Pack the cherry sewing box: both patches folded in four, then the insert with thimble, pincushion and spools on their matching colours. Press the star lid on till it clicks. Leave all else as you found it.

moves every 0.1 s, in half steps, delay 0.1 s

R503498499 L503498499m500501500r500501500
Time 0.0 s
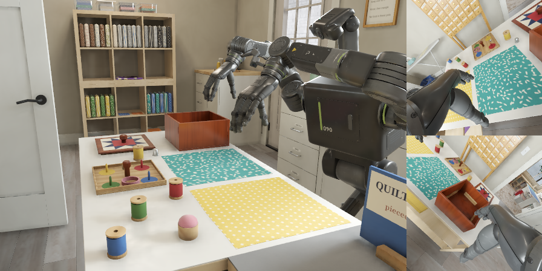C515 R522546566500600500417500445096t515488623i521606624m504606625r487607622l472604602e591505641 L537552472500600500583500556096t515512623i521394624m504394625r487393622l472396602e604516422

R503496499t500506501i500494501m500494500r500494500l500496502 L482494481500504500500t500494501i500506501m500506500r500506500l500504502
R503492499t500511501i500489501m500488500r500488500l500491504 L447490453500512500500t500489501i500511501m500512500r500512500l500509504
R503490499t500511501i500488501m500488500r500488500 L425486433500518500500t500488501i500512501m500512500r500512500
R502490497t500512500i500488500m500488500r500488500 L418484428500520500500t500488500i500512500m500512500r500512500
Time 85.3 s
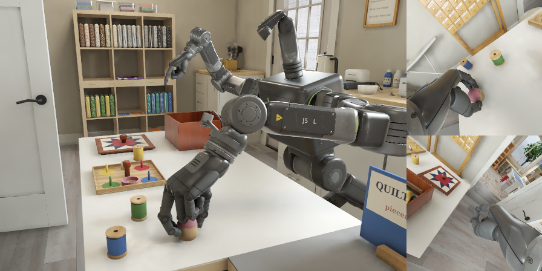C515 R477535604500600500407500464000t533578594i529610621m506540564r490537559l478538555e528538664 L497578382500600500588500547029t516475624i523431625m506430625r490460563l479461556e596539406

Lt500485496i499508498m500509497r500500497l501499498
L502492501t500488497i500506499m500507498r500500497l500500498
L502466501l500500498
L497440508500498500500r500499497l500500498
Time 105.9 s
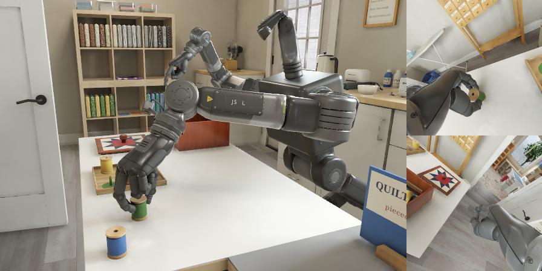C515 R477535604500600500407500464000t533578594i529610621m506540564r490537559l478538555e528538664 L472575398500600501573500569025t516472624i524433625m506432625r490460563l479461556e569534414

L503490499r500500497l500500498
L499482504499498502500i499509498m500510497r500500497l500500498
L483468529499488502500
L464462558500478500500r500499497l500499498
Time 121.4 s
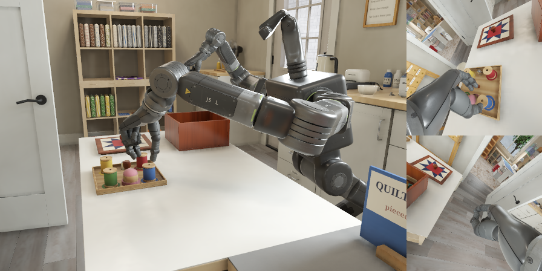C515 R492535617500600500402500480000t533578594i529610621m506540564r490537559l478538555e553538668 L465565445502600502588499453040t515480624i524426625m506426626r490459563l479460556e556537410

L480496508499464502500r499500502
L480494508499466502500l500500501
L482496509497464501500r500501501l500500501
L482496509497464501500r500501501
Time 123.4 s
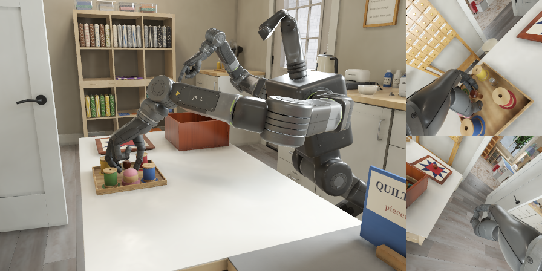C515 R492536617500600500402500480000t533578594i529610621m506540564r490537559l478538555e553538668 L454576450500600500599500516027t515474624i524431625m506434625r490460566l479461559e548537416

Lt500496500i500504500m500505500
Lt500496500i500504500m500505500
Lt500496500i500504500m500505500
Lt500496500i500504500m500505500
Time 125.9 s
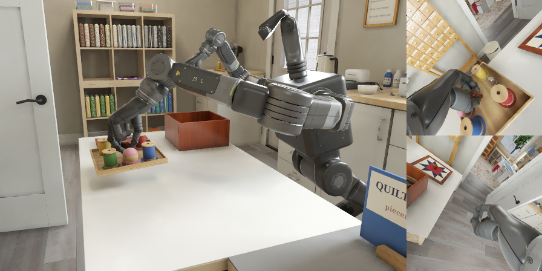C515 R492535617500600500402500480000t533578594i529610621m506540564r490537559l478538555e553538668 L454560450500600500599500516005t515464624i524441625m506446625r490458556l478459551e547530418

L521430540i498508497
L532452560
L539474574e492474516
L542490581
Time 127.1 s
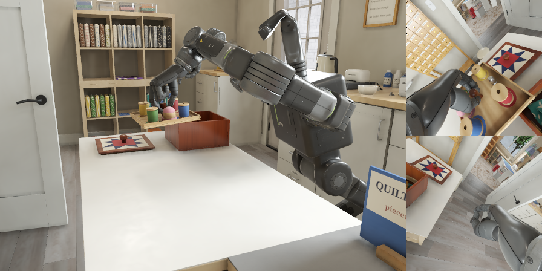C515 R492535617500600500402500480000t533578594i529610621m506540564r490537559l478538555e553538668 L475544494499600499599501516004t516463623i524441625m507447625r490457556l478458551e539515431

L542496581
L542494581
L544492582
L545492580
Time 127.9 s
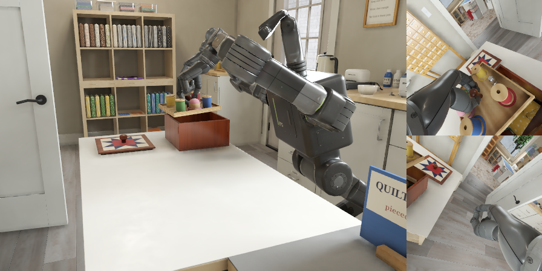C515 R492536617500600500402500480000t533578594i529610621m506540564r490537559l478538555e553538668 L492544529500600499599500516004t516463623i524441625m507447625r490457556l478458551e530506455

L519508529t499488496m499505497e504480529
L508506510e503490514
hold
hold
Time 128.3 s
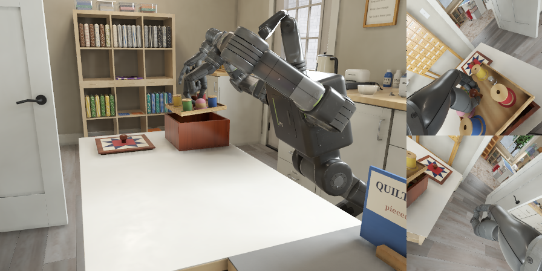C515 R492536617500600500402500480000t533578595i529610621m506540564r490537559l478538555e552538668 L496545538500600499599500516004t515463623i524441625m506447625r490457556l478458551e531501463

hold
L506502499502504501500
L509508501505506503500
L509512501506506502500
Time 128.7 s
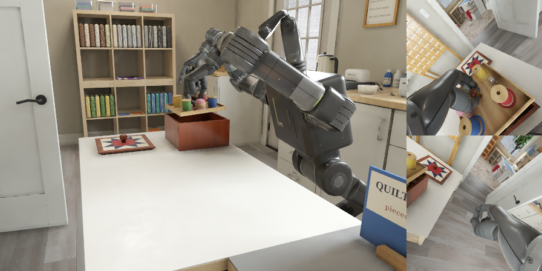C515 R492536617500600500402500480000t533578594i529610621m506540564r490537559l478538555e553538668 L497546538500600500599500515004t515463623i524441625m506447625r490457556l478458551e531502462

L507510500506506502500
L506512499
L504514498
L502510494
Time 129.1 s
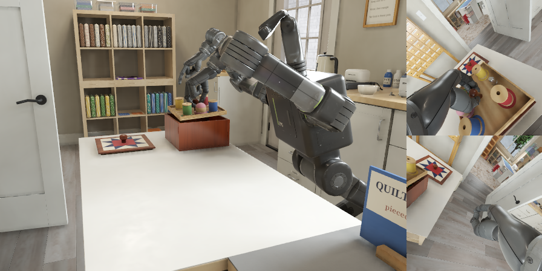C515 R492536617500600500402500480000t533578594i529610621m506540564r490537559l478538555e553538668 L498549538498600504599501511004t515463623i524441625m506447625r490457556l478458551e530504460

L498504492
L499500490
L501500491
L500500493
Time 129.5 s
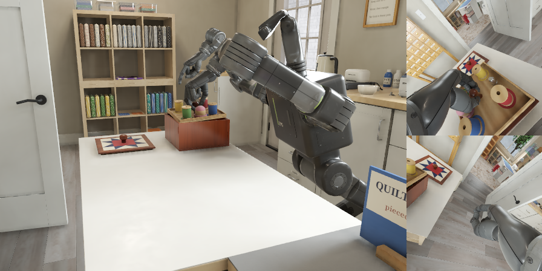C515 R492536617500600500402500480000t533578594i529610621m506540564r490537559l478538555e553538668 L497551537498600504599501512004t515463623i524441625m506447625r490457556l478458551e530505458

L500502493
L501506496499500502500
L501510498
L502512501496500502500
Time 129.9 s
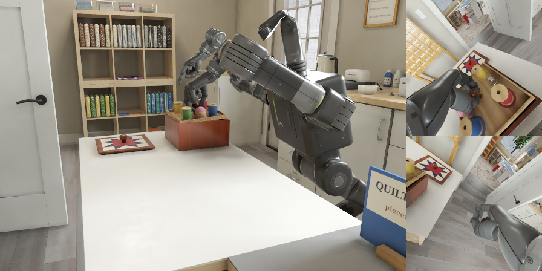C515 R492536617500600500402500480000t533578594i529610621m506540564r490537559l478538555e553538668 L497552536498600503599502511004t515463623i524442625m506447624r490457556l478458551e529506458

L502514501493500503500t501487496i498509497m500504499
L503512502493500503500
L503510502495500504500
L503504502496500502500
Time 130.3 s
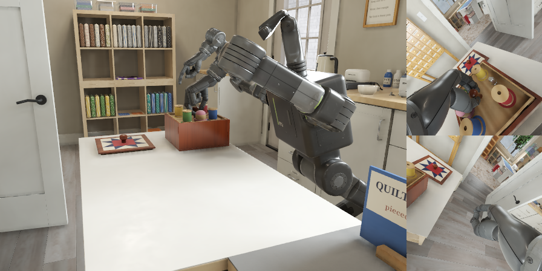C515 R492536617500600500402500480000t533578594i529610621m506540564r490537559l478538555e553538668 L497555537497600500599504511004t515464624i524442625m506447625r490457556l478458551e529506460

hold
L503496499
hold
hold
L504514501497500501500
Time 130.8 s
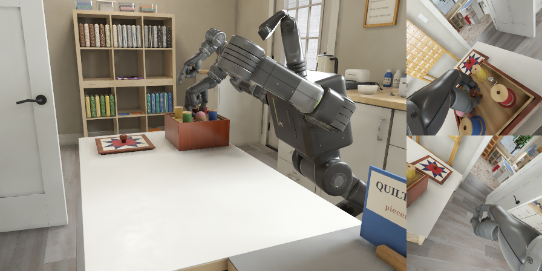C515 R492536617500600500402500480000t533578594i529610621m506540564r490537559l478538555e553538668 L497556537496600498599505511004t515464624i524442625m506447625r490457556l478458551e528506461

L503532502494500501500
L503544502e491512511
L502544501499500502500e490516508
L502534501e492512504
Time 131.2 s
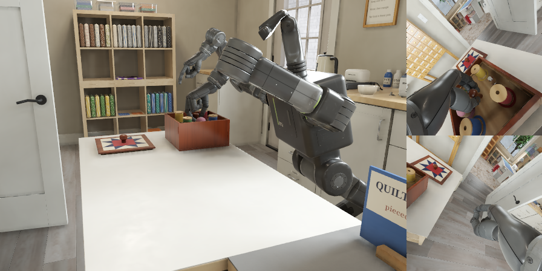C515 R492536617500600500402500480000t533578594i529610621m506540564r490537559l478538555e553538668 L497564537495600495599505511004t515464624i524442625m506447625r490457556l478458551e526509463

L503522499
L503508499
hold
hold
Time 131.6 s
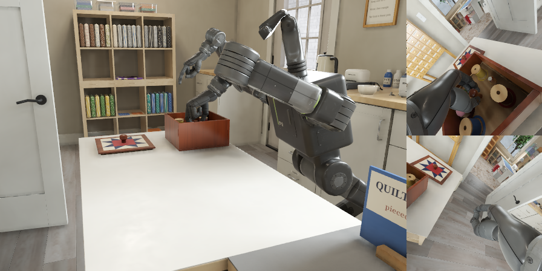C515 R492536617500600500402500480000t533578594i529610621m506540564r490537559l478538555e553538668 L497568537495600495599506511004t515464624i524442625m506447625r490457556l478458551e526510463

Lt501490497i499506498m500503499
Lt500497499i500502499m500501499
L501496498t500501500i500499500m500499500
L500494500t500501500i500499500m500499500
L502484501t500502500i499498500m500498500
L503470499t500502500i500498500m500497500
L501446498t500505500i500494500m500493500r500501502l500501501
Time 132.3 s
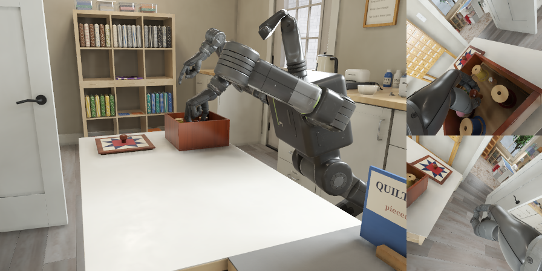C515 R491536617500600500402500480000t533578594i529610621m506540564r490537559l478538555e553538668 L497566537495600495599506511010t515467624i524439625m506444626r490457556l478458551e526510463

L492428497t500511500i500487500m500483499r500503503
L465432491500502500500t501518499i500481499m500477498r500502506l501502505
L433452484501502498500t501513499i500489500m500485499r500501504l501501504
L410476481502502497500t500505500i500497500m500495500r500500503e496512492
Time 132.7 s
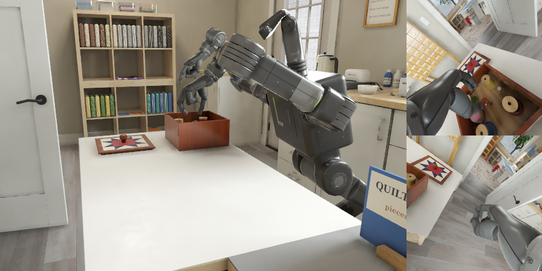C515 R492535617500600500402500480000t533578594i529610621m506540564r490537559l478538555e553538668 L492554537495600495599506510043t515482624i524423625m506424624r490460560l478460554e528506462

L399494478504502498500m500502501r500500502l500500502e491518499
L399502478503502499500t500498501r500500502
L396504479503502499500r500500502l500500502
L398502480503502499500t500499500r500500502
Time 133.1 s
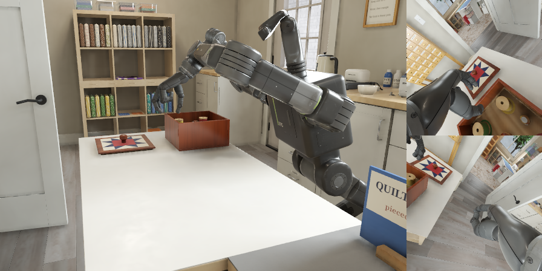C515 R491536617500600500402500480000t533578594i529610621m506540564r490537559l478538555e552538668 L468552532498600497600502509045t515483625i524423625m506424625r490460563l478461557e526511462

L396504479503502499500r500500502l500500502
L398504480503502499500r500500502e483522539
L398506480503502499500
L407516481502502501500l501500501
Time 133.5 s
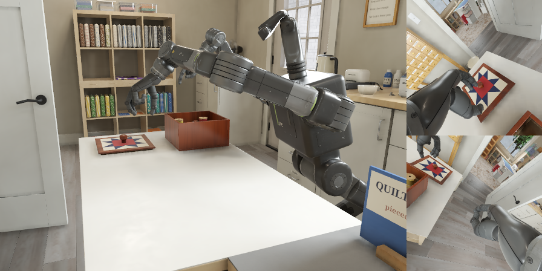C515 R491536617500600500402500480000t533578594i529610621m506540564r490537559l478538555e553538668 L448553528500600499600500508044t515483624i524423625m506424625r490460566l478461559e523515467

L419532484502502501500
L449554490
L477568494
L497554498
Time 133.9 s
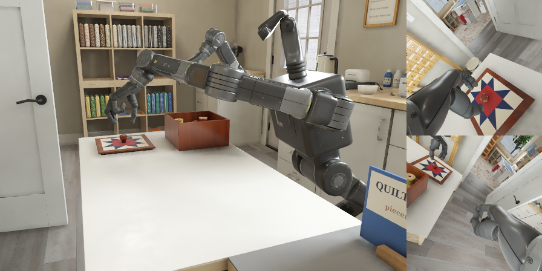C515 R491536617500600500402500480000t533578595i529610621m506540564r490537559l478538555e553538668 L433564525501600500600499507044t515483624i524423625m506424625r490460566l479461559e519525476

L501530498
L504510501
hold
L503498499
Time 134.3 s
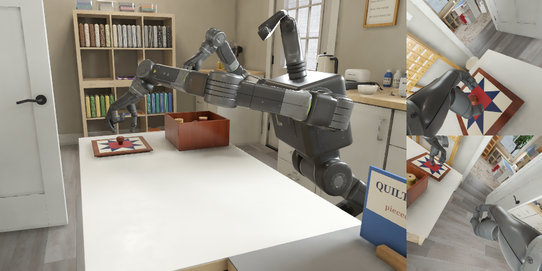C515 R492535617500600500402500480000t533578594i529610621m506540564r490537559l478538555e553538668 L433568525500600500600500507044t515483624i524423625m506424625r490460566l479461559e518527475

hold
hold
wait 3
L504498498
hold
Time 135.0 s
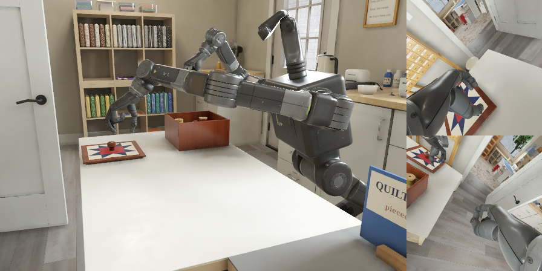C515 R492536617500600500402500480000t533578594i529610621m506540564r490537559l478538555e553538668 L433568525500600500600500507044t515483624i524423625m506424625r490460566l479461559e518527475

hold
hold
L493490452e504494476
L486484406e507494447
L483482385e508498438
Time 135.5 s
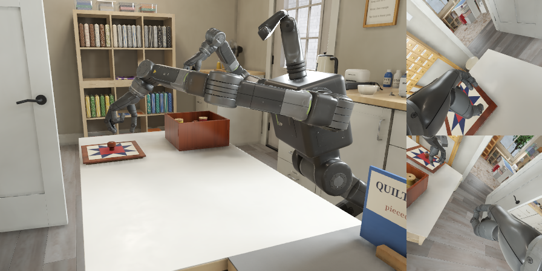C515 R492536617500600500402500480000t533578595i529610621m506540564r490537559l478538555e553538668 L433568523500600500600500506044t515483624i524423625m506424625r490460566l479461559e519527472

L486490399e507504450
L490500436
L498512474
L501510496
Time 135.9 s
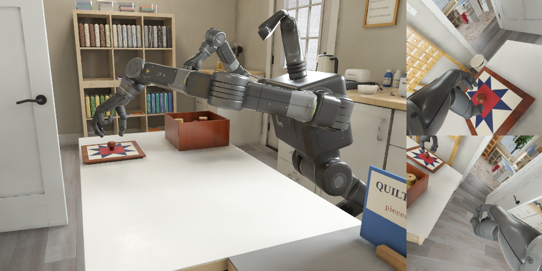C515 R492535617500600501402500480000t533578594i529610621m506540564r490537559l478538555e553538668 L429566502500600500600500507044t515483624i524423625m506424625r490460566l479461559e521527461

hold
L504498498
hold
hold
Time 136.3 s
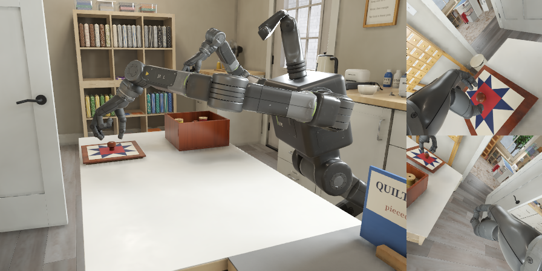C515 R492536617500600500402500480000t533578594i529610621m506540564r490537559l478538555e553538668 L429568502500600500600500506044t515483624i524423625m506424625r490460566l479461559e521528460

hold
L503526499t500497500i500502500m500503500
L503552499501500498500t500495500i500504500m500505500
L502546497
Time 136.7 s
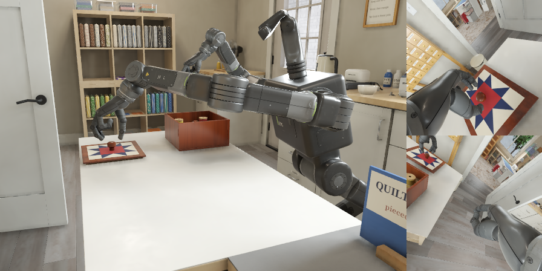C515 R492535617500600500402500480000t533578594i529610621m506540564r490537559l478538555e553538668 L429570502500600500600500507043t515482624i524424625m506425625r490460566l479461559e521529460

L502522497t500496500i500504500m500505500
Lt500496500i500504500m500505500
Lt500496500m500505500
Lt500496500i500504500m500505500
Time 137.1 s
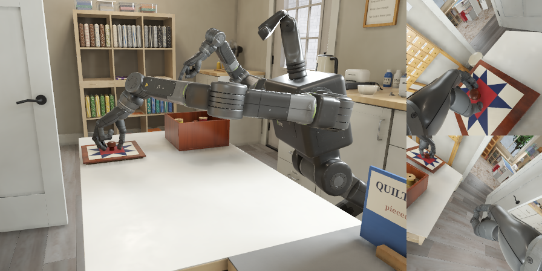C515 R492536617500600500402500480000t533578594i529610621m506540564r490537559l478538555e553538668 L429577502501600500600499507032t515477624i524429625m506431625r490460566l479461559e520532459

L503498499t500496500m500505500
Lt500496500i500504500m500505500
Lt500495500i500503501m500505500
Lt500495500i500504501m500499500
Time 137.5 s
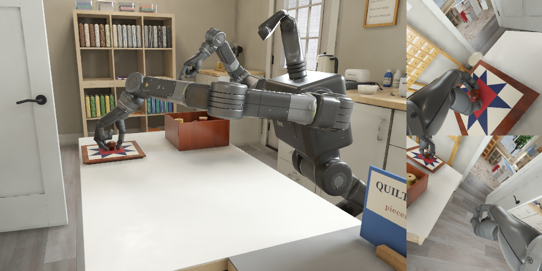C515 R492536617500600500402500480000t533578594i529610621m506540564r490537559l478538555e553538668 L429577502501600500600499507022t515472624i524433625m506437625r490460566l479461559e520532459

Lt500501500i500505500
Li500507500
Lt500495499i499503499m500503499
Lt501487497i499504498m500506498r500500498l500500499
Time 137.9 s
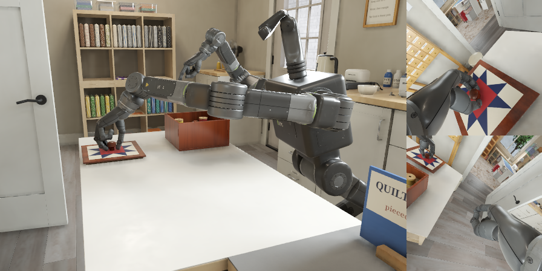C515 R492536617500600500402500480000t533578594i529610621m506540564r490537559l478538555e553538668 L429577502501600500600499507020t515472625i524438626m506436626r490460566l479461559e520532459

Lr500500497l500500497
Lt501487496i499505498m500505498
Li499506498r500500497l501500497
Li499507498m500506498r500500497
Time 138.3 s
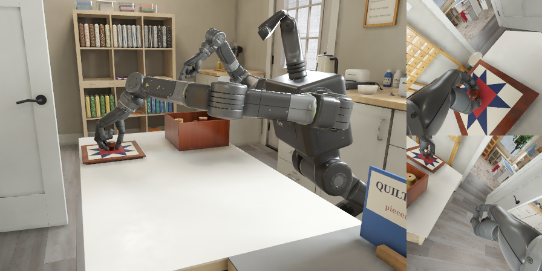C515 R492536617500600500402500480000t533578594i529610621m506540564r490537559l478538555e553538668 L429577502501600500600499507016t515469624i524437625m506438625r490460563l479461557e520533459

Lt501488497l501499498
Lr500500497l500500498
Ll500500498
L503488499t501487496r500500497l500500498
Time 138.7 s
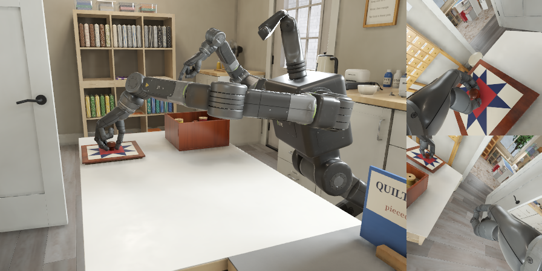C515 R492536617500600500402500480000t533578594i529610621m506540564r490537559l478538555e553538668 L429577502501600500600499507016t515468624i524437625m506438625r491460560l479460554e520533459

L503476499i498508498r499499498l500499498
L503448499m500506497
L503422499t501487496r500499499l500499499e506462516
L507406500t501485495m499507497r500499499e506452521
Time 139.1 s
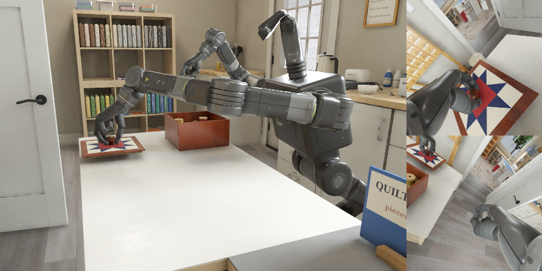C515 R491536617500600500402500480000t533578594i529610621m506540564r490537559l478538555e553538668 L429570502501600500600499507016t515468624i524437625m506438625r490459557l479459552e520531459

L517408504i499509497l500499499
L536422514r500499499
L556442528t502485495m500507497r500499499
L573460534
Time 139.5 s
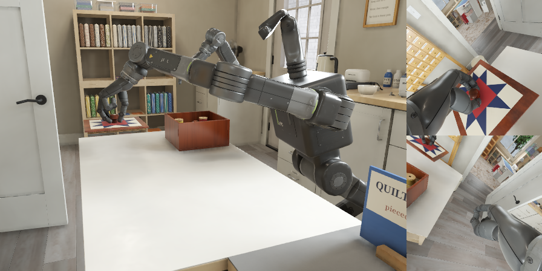C515 R492536617500600500402500480000t533578594i529610621m506540564r490537559l478538555e553538668 L434553505501600500600499506015t515468624i524437625m506439625r490458556l478458551e522521461

L580474539500502500500e519472472
L583482541e516472479
L583486541e516476484
L583486541
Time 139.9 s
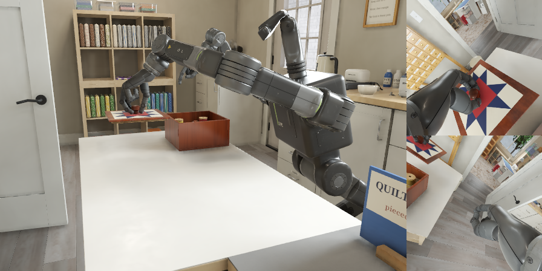C515 R492536617500600500402500480000t533578594i529610621m506540564r490537559l478538555e553538668 L451549513500600500600500506015t515468624i524437625m506439625r490458556l478458551e526515455

L584484539
L586484541
L585484542
L585486542e508474513
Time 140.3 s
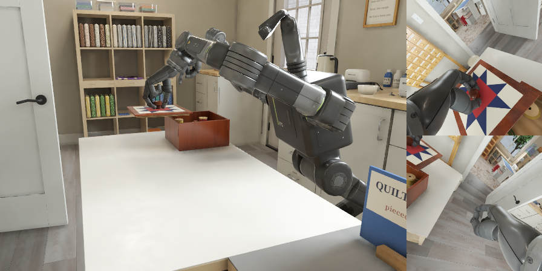C515 R492536617500600500402500480000t533578594i529610621m506540564r490537559l478538555e553538668 L470546523500600500600500506015t515468624i524437625m506439625r490458556l478458551e529509453

L583486541e510472514
L585484542e508472520
L583486541e507474522
L579496541501502498500e506478521
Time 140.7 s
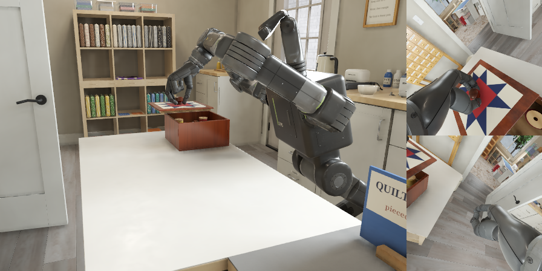C515 R492535617500600500402500480000t533578594i529610621m506540564r490537559l478538555e553538668 L485544531500600500600500506015t515468624i524437625m506439625r490458556l478458551e531505455

L569510534
L543518519
L516518506500500500500
L503512499
